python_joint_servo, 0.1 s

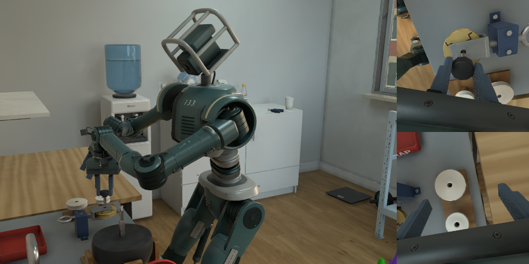R joints 36 54 -45 132 -142 89 57, 438 -221 162, 54 1 -84, 2 -100 0, 104. L joints 67 9 -75 94 -113 103 145, 413 -27 141, 1 1 -100, 91 -41 1, 32. Torso joints 392. Base. Camera 706 1333 679, -43 -88 -23, -90 44 1
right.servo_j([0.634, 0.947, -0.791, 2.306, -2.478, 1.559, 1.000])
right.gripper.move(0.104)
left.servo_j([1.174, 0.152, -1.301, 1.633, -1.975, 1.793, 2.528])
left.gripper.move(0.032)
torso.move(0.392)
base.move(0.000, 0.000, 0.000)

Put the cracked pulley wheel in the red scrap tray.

right.servo_j([0.638, 0.844, -0.862, 2.332, -2.579, 1.636, 1.063])
left.servo_j([1.280, 0.218, -1.338, 1.705, -1.877, 1.758, 2.557])
left.gripper.move(0.021)
